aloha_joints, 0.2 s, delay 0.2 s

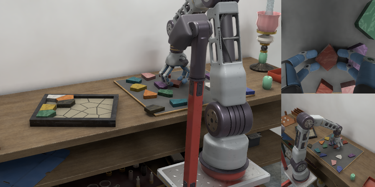R joints 8 12 115 0 53 -96, 764 -61 18, 0 0 -100, 2 100 0, 46, tips 18 -32 131, 18 30 131, -18 30 131, -18 -30 131. Torso joints 176. Camera -587 785 620, 83 -41 -38, -44 -90 1
[0.135, 0.203, 2.011, -0.005, 0.926, -1.682, 0.37, 0.018, -0.032, 0.131, 0.018, 0.030, 0.131, -0.018, 0.030, 0.131, -0.018, -0.030, 0.131, 0.176]

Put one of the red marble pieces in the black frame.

[0.135, 0.204, 2.012, -0.005, 0.924, -1.682, 0.30, 0.018, -0.028, 0.131, 0.018, 0.027, 0.131, -0.018, 0.023, 0.131, -0.018, -0.028, 0.130, 0.176]
